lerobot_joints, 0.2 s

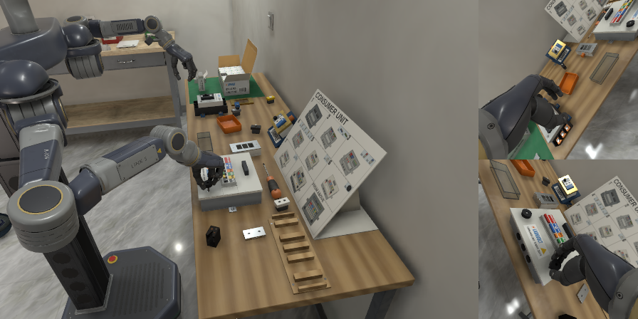R joints 68 77 -99 114 66 -50 13, 447 -177 93, 1 1 -100, 81 59 1, 18, tips 15 27 125, 25 60 126, 7 60 125, -10 42 56, -22 42 51. L joints 101 101 -86 102 118 -58 -28, 402 405 227, 0 0 -100, -90 43 0, 37, tips 15 -21 124, 24 -72 126, 6 -73 125, -10 -40 66, -21 -39 59. Torso joints 603. Base. Camera 441 -902 656, 12 82 -56, 99 -16 -4
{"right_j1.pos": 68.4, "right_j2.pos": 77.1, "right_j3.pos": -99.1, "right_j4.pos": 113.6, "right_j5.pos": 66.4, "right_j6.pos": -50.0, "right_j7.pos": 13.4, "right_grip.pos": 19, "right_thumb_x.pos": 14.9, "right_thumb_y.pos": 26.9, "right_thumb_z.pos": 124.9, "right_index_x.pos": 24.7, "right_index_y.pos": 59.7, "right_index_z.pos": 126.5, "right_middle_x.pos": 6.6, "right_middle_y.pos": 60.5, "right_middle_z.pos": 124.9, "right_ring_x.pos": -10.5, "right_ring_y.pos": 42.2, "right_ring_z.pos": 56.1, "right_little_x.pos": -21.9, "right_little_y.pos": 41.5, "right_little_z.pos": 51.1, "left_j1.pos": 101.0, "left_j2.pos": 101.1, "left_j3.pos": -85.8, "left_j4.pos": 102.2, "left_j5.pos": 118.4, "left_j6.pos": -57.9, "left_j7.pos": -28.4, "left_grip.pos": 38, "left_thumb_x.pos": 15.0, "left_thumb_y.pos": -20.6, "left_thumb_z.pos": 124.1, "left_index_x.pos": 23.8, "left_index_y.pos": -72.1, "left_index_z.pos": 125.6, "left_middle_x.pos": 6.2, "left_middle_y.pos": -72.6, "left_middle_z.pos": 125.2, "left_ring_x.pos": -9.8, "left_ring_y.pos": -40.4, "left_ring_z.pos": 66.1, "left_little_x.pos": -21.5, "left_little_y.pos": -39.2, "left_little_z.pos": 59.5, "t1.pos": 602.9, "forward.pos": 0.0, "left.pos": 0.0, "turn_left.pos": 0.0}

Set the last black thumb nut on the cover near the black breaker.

{"right_j1.pos": 68.5, "right_j2.pos": 76.6, "right_j3.pos": -99.6, "right_j4.pos": 113.4, "right_j5.pos": 65.9, "right_j6.pos": -49.7, "right_j7.pos": 13.3, "right_grip.pos": 3, "right_thumb_x.pos": 17.9, "right_thumb_y.pos": 48.0, "right_thumb_z.pos": 118.8, "right_index_x.pos": 22.4, "right_index_y.pos": 47.1, "right_index_z.pos": 122.5, "right_middle_x.pos": 6.1, "right_middle_y.pos": 52.9, "right_middle_z.pos": 121.7, "right_ring_x.pos": -10.7, "right_ring_y.pos": 42.4, "right_ring_z.pos": 55.8, "right_little_x.pos": -21.2, "right_little_y.pos": 40.7, "right_little_z.pos": 51.9, "left_j1.pos": 101.0, "left_j2.pos": 101.1, "left_j3.pos": -85.8, "left_j4.pos": 102.2, "left_j5.pos": 118.4, "left_j6.pos": -57.9, "left_j7.pos": -28.4, "left_grip.pos": 38, "left_thumb_x.pos": 15.2, "left_thumb_y.pos": -20.9, "left_thumb_z.pos": 124.1, "left_index_x.pos": 23.8, "left_index_y.pos": -72.2, "left_index_z.pos": 125.6, "left_middle_x.pos": 5.9, "left_middle_y.pos": -73.2, "left_middle_z.pos": 124.8, "left_ring_x.pos": -9.8, "left_ring_y.pos": -40.4, "left_ring_z.pos": 66.2, "left_little_x.pos": -21.2, "left_little_y.pos": -39.4, "left_little_z.pos": 60.0, "t1.pos": 602.9, "forward.pos": 0.0, "left.pos": 0.0, "turn_left.pos": 0.0}
